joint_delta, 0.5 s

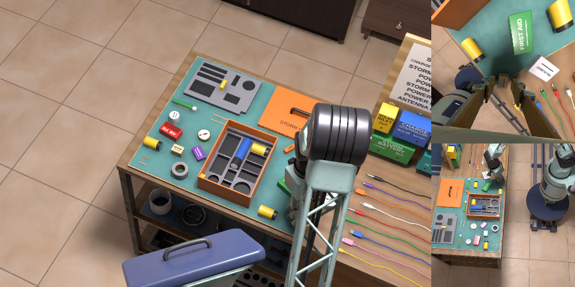R joints -2 28 127 -11 36 -23, 558 -21 860, -18 -12 -98, 56 -83 0, 50. Torso joints 20. Base. Camera -346 174 2612, 54 6 -84, 18 -98 4

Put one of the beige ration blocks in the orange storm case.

R500500500500500500471 B500500500
